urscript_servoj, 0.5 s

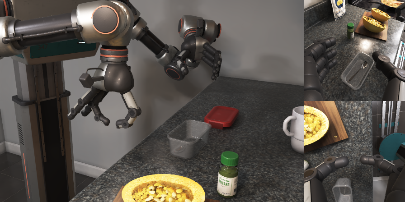R joints 81 27 -73 74 -106 102 25, 631 -172 1075, 3 -8 -100, -95 -31 -1, 19, tips 0 -19 129, 23 103 129, 0 18 131, -23 100 131. L joints 28 37 -13 116 -120 64 -98, 604 167 1148, 69 -59 -43, -65 -76 -1, 68, tips 0 44 145, 23 -42 147, 0 -42 147, -23 -42 147. Torso joints 788. Base. Camera 1180 -570 1365, -69 65 -32, 68 73 1
servoj([1.4199, 0.4758, -1.2825, 1.2831, -1.8495, 1.7747, 0.4421]) # right
rq_move(217) # right
set_thumb([0.000, -0.019, 0.129]) # right
set_index([0.023, 0.103, 0.129]) # right
set_middle([0.000, 0.018, 0.131]) # right
set_ring([-0.023, 0.100, 0.131]) # right
servoj([0.4886, 0.6382, -0.2192, 2.0180, -2.0919, 1.1204, -1.7173]) # left
rq_move(117) # left
set_thumb([0.000, 0.044, 0.145]) # left
set_index([0.023, -0.042, 0.147]) # left
set_middle([0.000, -0.042, 0.147]) # left
set_ring([-0.023, -0.042, 0.147]) # left
set_torso([0.788])
set_base([0.000, 0.000, 0.0000])

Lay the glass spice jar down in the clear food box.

servoj([1.4208, 0.4749, -1.2821, 1.2825, -1.8493, 1.7751, 0.4424]) # right
set_index([0.023, 0.102, 0.129]) # right
set_middle([0.000, 0.017, 0.131]) # right
set_ring([-0.023, 0.103, 0.128]) # right
servoj([0.6686, 0.4187, -0.3862, 1.6695, -2.2349, 1.0716, -1.8040]) # left
rq_move(116) # left
